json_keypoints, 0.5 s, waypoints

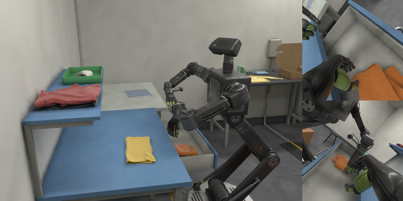R 300 -242 881, -1 35 -94, 1 94 35, 56, tips 15 11 124, 21 83 125, 4 83 125, -13 83 121, -28 86 109. L 326 -80 771, 13 37 -92, -5 93 36, 36, tips 15 -21 124, 21 -73 126, 4 -73 126, -13 -73 122, -28 -75 109. Base. Camera 725 1529 1574, -13 -94 -31, -99 15 -1
{"right": {"points": [300.8, -283.9, 994.0, 299.6, -277.9, 868.2, 300.4, -206.3, 894.8], "thumb": [14.8, 11.1, 124.3], "index": [21.1, 82.6, 125.3], "middle": [4.1, 82.5, 125.1], "ring": [-12.6, 83.1, 121.4], "little": [-28.0, 85.6, 109.0]}, "left": {"points": [311.3, -124.5, 881.3, 324.9, -54.1, 781.0, 327.8, -106.7, 760.4], "thumb": [15.0, -21.2, 124.2], "index": [21.3, -72.6, 125.8], "middle": [4.1, -72.7, 125.7], "ring": [-12.6, -73.4, 121.6], "little": [-27.5, -75.1, 109.4]}, "base": [0.0, 0.0, 0.000]}

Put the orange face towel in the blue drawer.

{"right": {"points": [300.6, -283.6, 994.1, 299.5, -277.7, 868.3, 300.3, -206.0, 894.9], "thumb": [15.0, 11.5, 124.3], "index": [21.1, 82.7, 125.3], "middle": [4.2, 82.1, 125.2], "ring": [-12.5, 83.3, 121.4], "little": [-27.9, 85.1, 109.0]}, "left": {"points": [318.5, -155.1, 817.2, 327.1, -53.1, 747.9, 332.6, -97.0, 709.0], "thumb": [15.0, -20.3, 124.2], "index": [21.2, -73.0, 125.8], "middle": [4.1, -73.2, 125.7], "ring": [-12.6, -74.1, 121.6], "little": [-27.6, -76.4, 109.4]}, "base": [-0.1, 0.0, 0.000]}
